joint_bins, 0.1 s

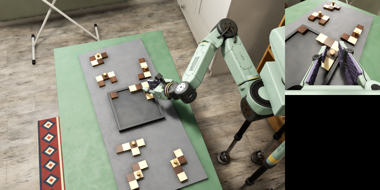R joints 78 108 -80 138 -121 99 102, 674 -172 79, 55 -57 -60, -69 -72 5, 30. Torso joints 582. Base. Camera 736 594 1163, -2 -55 -83, -100 5 -1

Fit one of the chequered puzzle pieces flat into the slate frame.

128 128 127 128 127 128 128 64 128 128 128 128
